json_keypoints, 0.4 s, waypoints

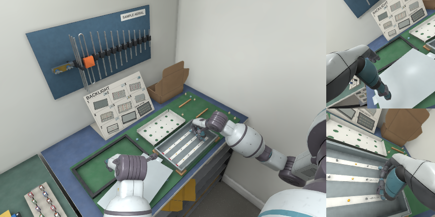R 573 -282 864, 0 0 -100, 91 -42 0, 2, tips 24 41 132, 29 71 135, 9 56 79. L 589 242 1010, 0 -1 -100, -100 0 0, 119, tips 21 14 152, 30 -130 154, 6 -130 154. Base. Camera 162 448 1783, 52 -54 -65, -71 -70 1
{"right": {"points": [572.6, -282.7, 983.7, 563.3, -277.8, 863.7, 582.8, -286.9, 863.7], "thumb": [23.6, 41.4, 132.0], "index": [28.5, 71.0, 134.9], "middle": [8.7, 55.6, 79.1]}, "left": {"points": [589.3, 242.3, 1130.2, 520.0, 241.8, 1010.1, 659.0, 241.3, 1010.3], "thumb": [21.5, 13.6, 151.9], "index": [29.9, -129.7, 153.6], "middle": [5.8, -130.2, 154.5]}, "base": [0.0, 0.0, 0.000]}

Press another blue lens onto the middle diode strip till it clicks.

{"right": {"points": [573.6, -282.4, 975.1, 564.0, -277.8, 855.2, 582.1, -286.3, 855.1], "thumb": [26.8, 62.5, 122.9], "index": [31.5, 51.6, 123.9], "middle": [8.7, 55.7, 79.9]}, "left": {"points": [591.7, 241.8, 1130.7, 522.4, 241.4, 1010.5, 661.4, 240.9, 1010.8], "thumb": [21.4, 13.5, 151.9], "index": [29.9, -129.6, 153.6], "middle": [5.8, -130.1, 154.5]}, "base": [0.1, 0.0, 0.000]}
